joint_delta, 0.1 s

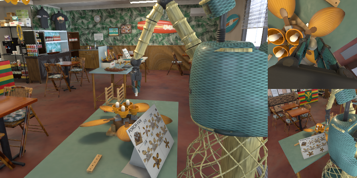R joints 153 11 -14 129 -9 -23 61, 544 -375 1053, 0 -1 -100, -94 -34 0, 24. Torso joints 725. Base. Camera 462 1130 1491, 6 -96 -27, -100 -6 -2

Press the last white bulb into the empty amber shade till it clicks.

R497460555511538503532476 B500500500
